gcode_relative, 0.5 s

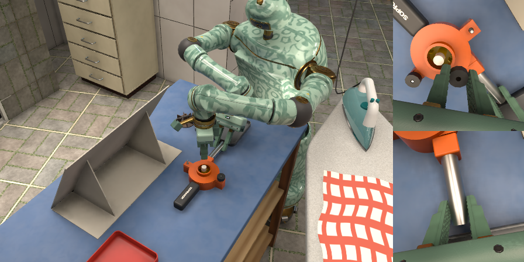R 563 176 840, 53 19 -83, 33 -94 0, 24. L 675 221 910, -1 1 -100, -56 -83 0, 23. Base. Camera 1200 868 1722, -46 -60 -66, -79 61 0

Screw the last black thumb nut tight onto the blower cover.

T1 G91 G1 X0.0 Y0.0 Z0.0 A0.0 B0.0 C0.0 S0.2
T2 G91 G1 X33.3 Y-28.4 Z-0.5 A0.0 B0.0 C21.3 S0.4
